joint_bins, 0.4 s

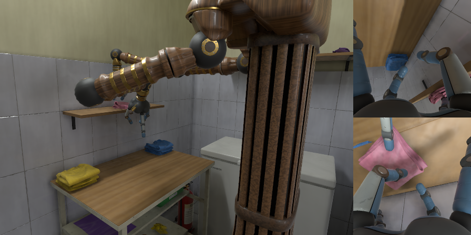R joints 3 84 -60 42 62 -104 6, 892 -29 469, 0 0 -100, 88 47 0, 36, tips 0 -28 179, 144 0 160, 0 28 179, -146 0 157. L joints 35 70 -92 116 45 -78 -34, 698 -10 334, 47 -22 -85, 42 91 0, 40, tips 0 29 179, 145 0 159, 0 -30 179, -147 0 156. Torso joints 523. Base. Camera -251 897 592, 56 -81 -17, -82 -58 3

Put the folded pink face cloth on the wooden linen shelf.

128 125 128 129 127 130 128 48 128 128 128 128 128 128 128 128 128 128 128 128 128 128 128 127 128 129 128 52 128 128 128 128 128 128 128 128 128 128 128 128 128 128 128 128
